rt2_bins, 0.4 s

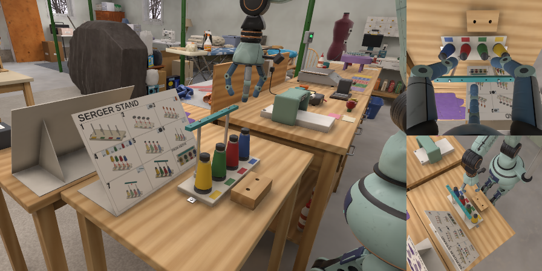R 409 132 311, 0 1 -100, 45 89 1, 68, tips 0 -42 147, 36 21 146, -36 21 146. Camera 38 811 505, 55 -73 -41, -78 -62 5

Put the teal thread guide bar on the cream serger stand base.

1 128 128 128 128 128 128 132 128 128 128 128 128 128 128 128 128
